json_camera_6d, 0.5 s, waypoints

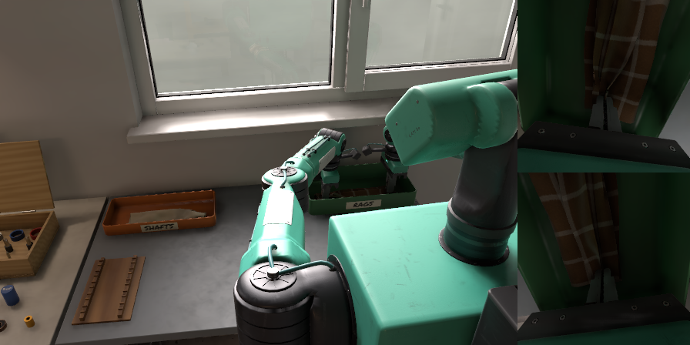R 432 51 1419, 3 83 55, -10 -55 83, 2. L 215 71 1397, 2 77 63, 10 63 -77, 3. Base. Camera 829, -4 -85 -52
{"right": {"position": [0.432, 0.051, 1.419], "rotation": [-0.994, 0.081, -0.068, -0.102, -0.546, 0.832], "gripper": 0.002}, "left": {"position": [0.215, 0.071, 1.397], "rotation": [0.995, -0.080, 0.064, 0.100, 0.629, -0.771], "gripper": 0.003}, "base": [0.000, 0.000, 0.000]}

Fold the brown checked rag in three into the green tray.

{"right": {"position": [0.432, 0.051, 1.423], "rotation": [-0.994, 0.080, -0.067, -0.100, -0.544, 0.833], "gripper": 0.000}, "left": {"position": [0.214, 0.074, 1.399], "rotation": [0.994, -0.087, 0.061, 0.103, 0.651, -0.752], "gripper": 0.005}, "base": [0.000, 0.000, 0.000]}
